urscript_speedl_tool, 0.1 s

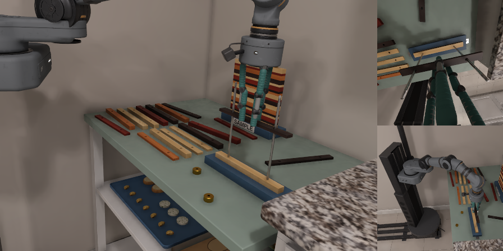R 174 260 809, -2 100 1, 90 2 -43, 32. Base. Camera 442, 2 34 94, 100 -5 0

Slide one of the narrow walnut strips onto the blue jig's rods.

speedl(in_tool([-0.003, 0.001, 0.229, 0.00, 0.00, 0.00]), a=5)
rq_move(210)
set_base([0.000, 0.000, 0.00])
